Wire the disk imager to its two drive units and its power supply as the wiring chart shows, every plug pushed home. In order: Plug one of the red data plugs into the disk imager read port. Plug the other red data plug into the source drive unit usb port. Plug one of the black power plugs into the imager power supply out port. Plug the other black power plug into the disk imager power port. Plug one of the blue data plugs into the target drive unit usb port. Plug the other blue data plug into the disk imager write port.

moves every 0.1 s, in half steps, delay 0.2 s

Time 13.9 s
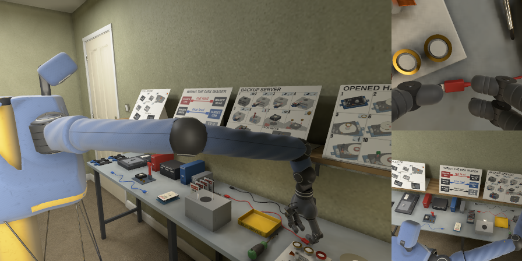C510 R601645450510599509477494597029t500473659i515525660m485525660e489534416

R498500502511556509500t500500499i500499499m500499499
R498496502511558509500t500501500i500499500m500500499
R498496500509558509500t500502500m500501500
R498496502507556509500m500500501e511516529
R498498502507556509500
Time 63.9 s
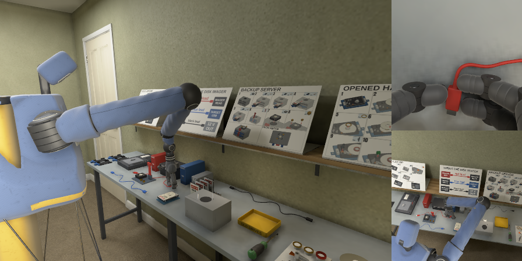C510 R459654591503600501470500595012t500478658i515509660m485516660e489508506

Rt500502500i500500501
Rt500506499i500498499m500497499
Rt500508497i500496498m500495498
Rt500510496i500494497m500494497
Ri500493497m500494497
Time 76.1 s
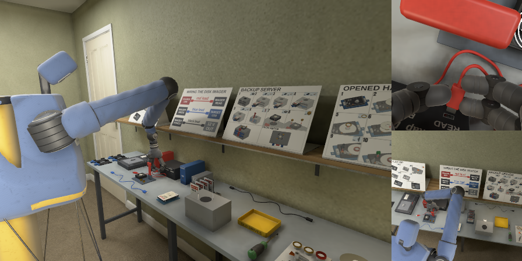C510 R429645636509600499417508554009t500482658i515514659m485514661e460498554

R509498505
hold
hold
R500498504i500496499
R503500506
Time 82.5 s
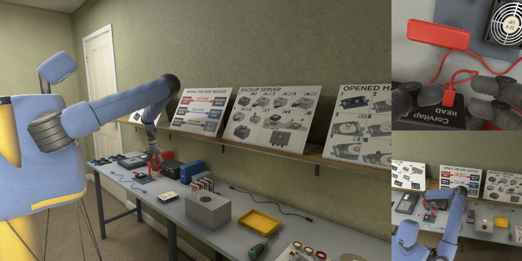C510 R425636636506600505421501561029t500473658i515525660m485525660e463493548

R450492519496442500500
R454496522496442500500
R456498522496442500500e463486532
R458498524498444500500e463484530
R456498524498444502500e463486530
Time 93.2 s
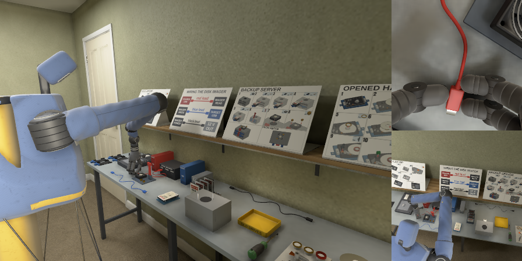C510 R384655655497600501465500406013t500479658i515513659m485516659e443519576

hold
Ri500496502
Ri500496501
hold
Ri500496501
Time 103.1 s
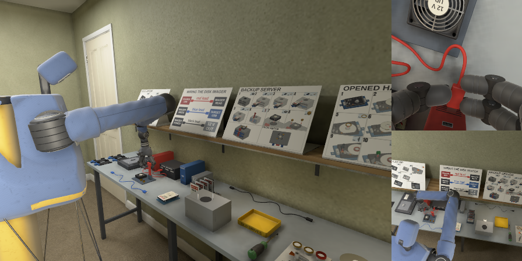C510 R408646655505600505416502555009t500482659i515514660m485515661e456520565

R507496507
R507498505
R507498505
R507498505
R504498504
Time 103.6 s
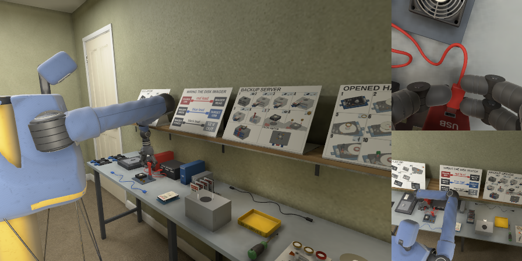C510 R410645658505600504417502555009t500482659i515514660m485515661e455520566

R502498502
hold
Rt500507497i500496498
Rt500508496m500492496
Ri500495497m500491496
R500498502
R500500504
hold
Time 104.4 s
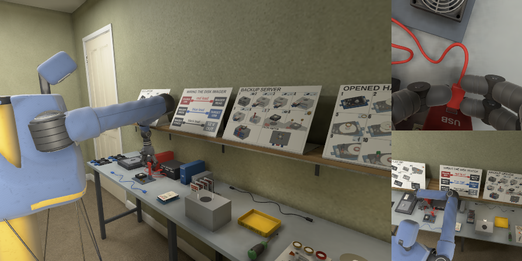C510 R411645659505600504417502555009t500483659i515514660m485515661e454520566

R502500502
hold
hold
R507498505t500510495i500494497m500490495
R511498509t500511494i500493496m500489495
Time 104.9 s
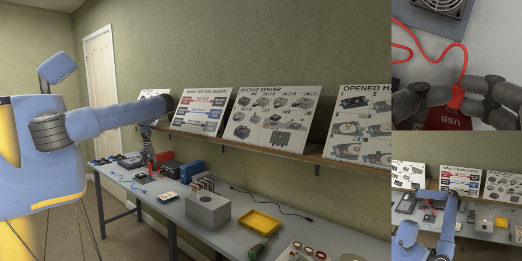C510 R411646659505600504417502555009t500483659i515514659m485515661e454520567

hold
R507498507i500492496
hold
hold
R504498504
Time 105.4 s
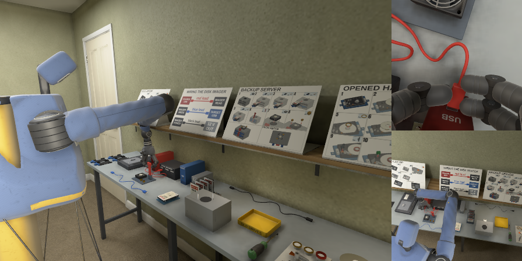C510 R412646660505600504417502555009t500483659i515514659m485514661e454521567

R500498500
Rt500507496i500496498m500493496
Rt500500498i500502499m500501498
Rt500495500i500507501m500506499
Rt500494501i500507501m500506500
Ri500506501m500505500
Rt500498500i500504501
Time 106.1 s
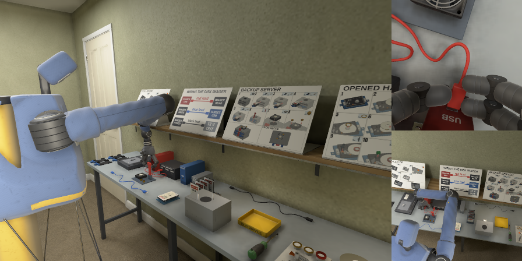C510 R412646660505600504417502555012t500482658i515516659m485517660e454521567

Rm500501500
R498498498500504502500
R489500493502518500500i500499500
R485500489504532500500t500505500i500496500m500496500
R487500493502524500500i500495499m500495500
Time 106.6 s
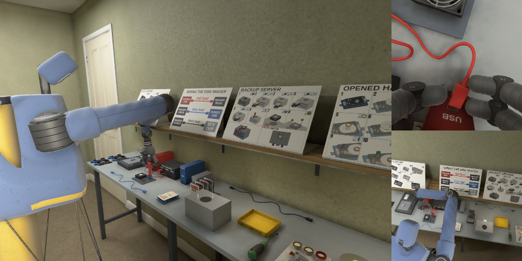C510 R412646660504600504417502556022t500477658i515523660m485522660e455521566

Ri500495500m500495500
Rt500503500i500495500m500501500
Ri500495500
Rt500498500i500495500
Rt500497500i500495500
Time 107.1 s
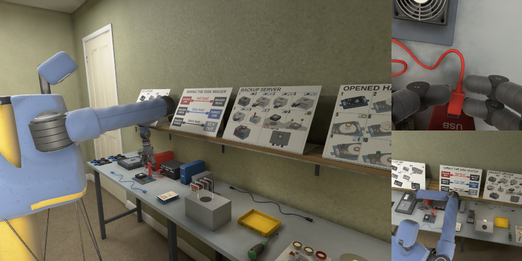C510 R410646658505600505427501568013t500482658i515517660m485518660e455523566

Ri500494500
Ri500494499
Ri500494499
Ri500494499
Ri500494499
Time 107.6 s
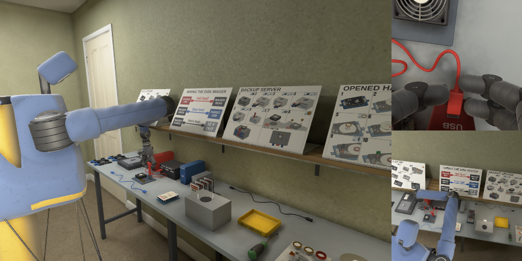C510 R410646658505600504427501568013t500480659i515510661m485520660e455523566

Rt500502500i500499499m500499500
Rt500506498i500496497m500496499
Rt500510495i500493495m500493497
Rt500512494i500490494m500491496
hold
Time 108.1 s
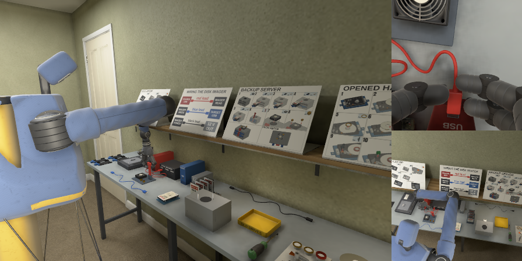C510 R410646658505600504427501568011t500480659i515508661m485519660e455523566

Rt500510495i500490495
Rm500493497
R502498502t500510495
R505498506t500511495
R507498507
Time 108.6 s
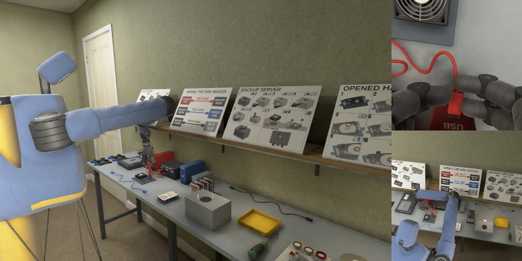C510 R410646658505600505427501568006t500483658i515506660m485516659e455523566

R509498509i500490495
R511498511m500492497
R513498511
Re496494502
Rt500511494i500490494
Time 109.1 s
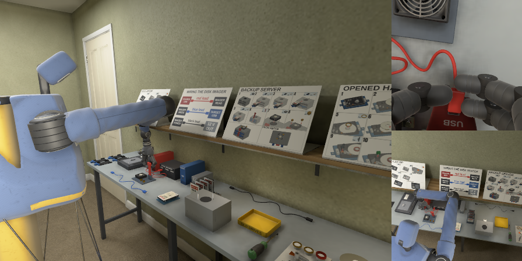C510 R411646659505600505427501568004t500484658i515505660m485516659e455524566

R505498506
hold
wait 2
R507498507
hold
R507498507
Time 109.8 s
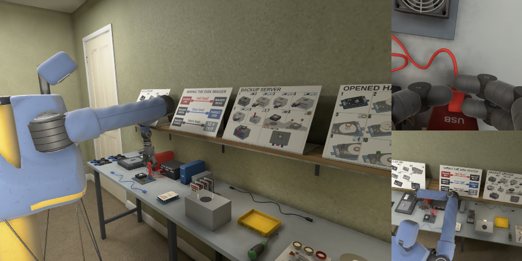C510 R412646660505600505427501568005t500484658i515506660m485516660e455522566

hold
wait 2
R502498504
R500498500
R500496500t500507496i500497496m500495497
R500494502t500499499i500508499m500501499
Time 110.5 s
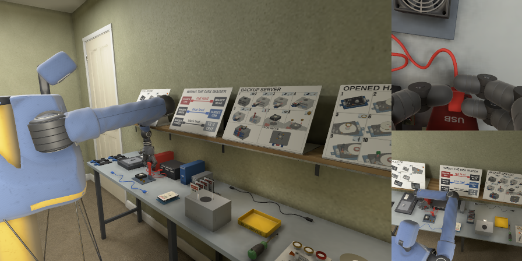C510 R411646660505600505427501568005t500484658i515505660m485516660e455522566

Rt500494501i500515500m500505500
R498492500t500498500i500510500m500501500
R493478495t500491501i500514501m500507501
R489458487t500493500i500508500
R490436475500492500500t500495500i500505500
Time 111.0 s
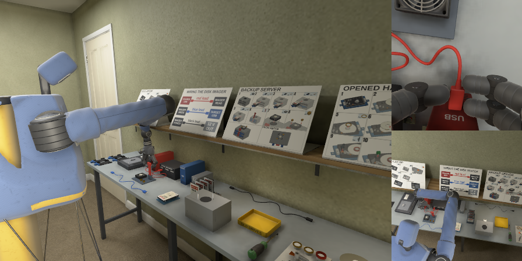C510 R412645660505600505427501568016t500480658i515517660m485519660e455522566

R496424462500482498500
R506414453498474498500e520432460
R517414444496468498500e525428449
R532428433498462498500e536438434
R547448423498456498500e541442422
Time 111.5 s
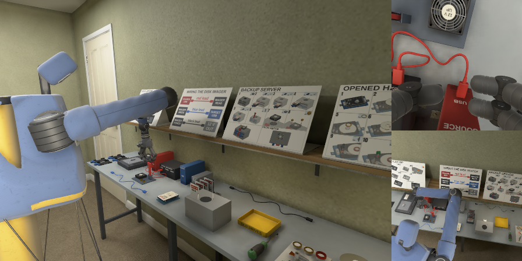C510 R411628652506600505419502559029t500474658i515525660m485525660e459509559

R561470418496454496500e531426419
R567484417498456496500e528434417
R566490416498456496500e538460412
R568492415496456496500e540474410
R569494419496456496500e536478412
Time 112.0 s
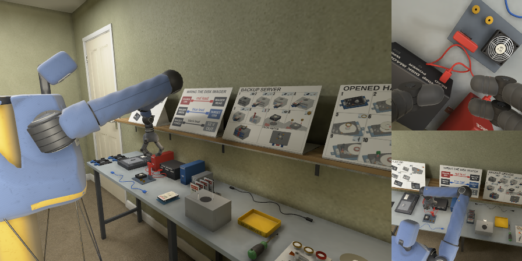C510 R425616631507600507403505523029t500474658i515525660m485525660e468490538

R569492419498456496500e534480409
R565492420498458496500e534490407
R567492417497458494500e537504400
R567492419497458494500
R567492421495458494500
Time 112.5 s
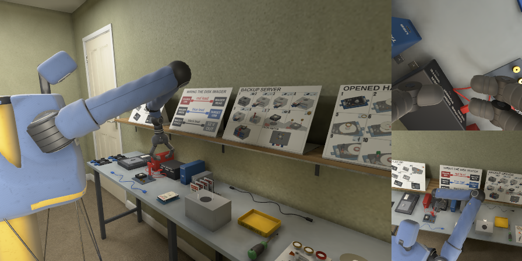C510 R445614608507599508402509480029t500474658i515525660m485525660e479483512

R567492419495456494500
R565494420497456494500e511490403
R565494420497458492500e505488405
R567492419495458492500e505492403
R567492419495456494500e503498403
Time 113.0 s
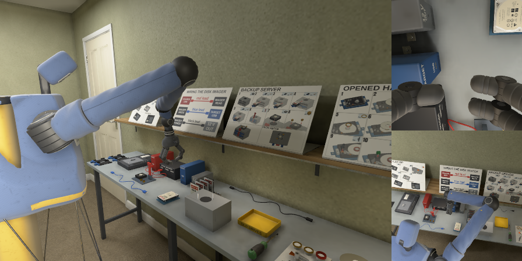C510 R464613586509599509420513442029t500474658i515525660m485525660e485481484

R569492419495456494500e499498402
R567494419497456492500e495502404
R567492421497456490500e493504406
R569494421495456490500e492506410
R571496423497456490500e493524406
